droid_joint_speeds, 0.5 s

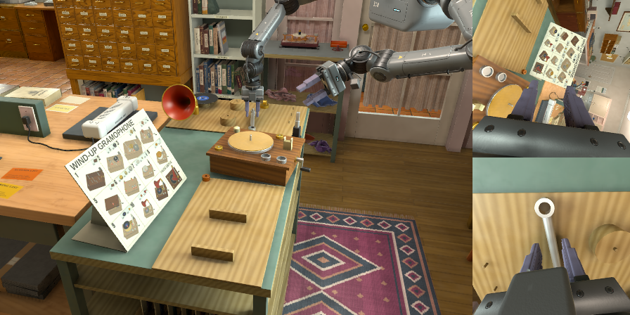R joints 71 30 -113 67 -54 -3 58, 518 -256 74, 0 0 -100, 95 -31 0, 35. L joints 41 69 -80 132 25 -60 -29, 506 256 344, 88 2 -47, 47 -7 88, 43. Torso joints 654. Base. Camera 1021 1378 798, -22 -85 -49, -97 26 -1

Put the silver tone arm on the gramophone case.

[-0.04, -0.04, 0.00, -0.08, 0.03, 0.01, -0.03, 0.63, 0.00, 0.00, 0.00, 0.00, 0.00, 0.00, 0.00, 0.54, 0.000, 0.000, 0.000, 0.000]
